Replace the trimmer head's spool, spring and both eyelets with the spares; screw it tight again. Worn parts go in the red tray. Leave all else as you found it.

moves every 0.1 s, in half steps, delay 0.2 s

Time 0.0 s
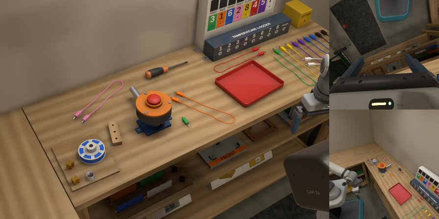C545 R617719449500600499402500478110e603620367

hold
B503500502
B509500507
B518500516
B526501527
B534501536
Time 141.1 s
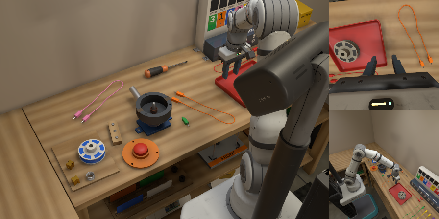C545 R564743534501600500415501447040e571631458

R397482439
R397482439
R395484438
R395484438
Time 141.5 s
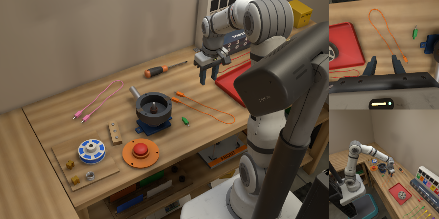C545 R542739521501600500415501447040e565627448

R397486439
R397490439501500503500
R397496439
R400500441
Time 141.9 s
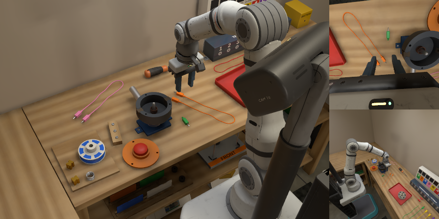C545 R520736507501600500415501447040e559626441

R410504448
R433506463
R458506477
R481504490
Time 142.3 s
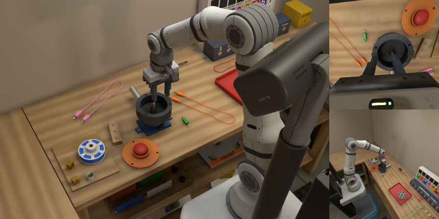C545 R502737496501600501415501447040e553626438

hold
hold
hold
hold
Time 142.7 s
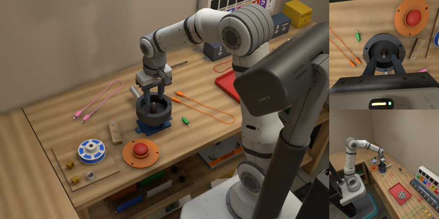C545 R500737495500600500415500447040e551626438

R500508500
R500518500
R500530500
R500540500
R500544500
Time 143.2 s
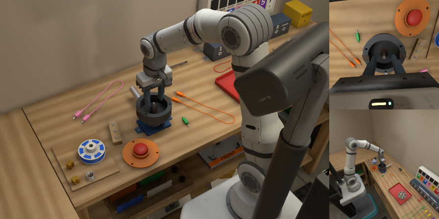C545 R500740495500600500415500447040e550627440

R500542500
R500530500
R500518500
hold
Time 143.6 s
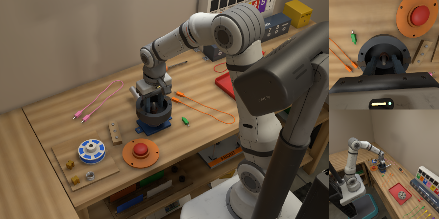C545 R500749495500600500415500447040e547629443

hold
R500500500500502500460
hold
hold
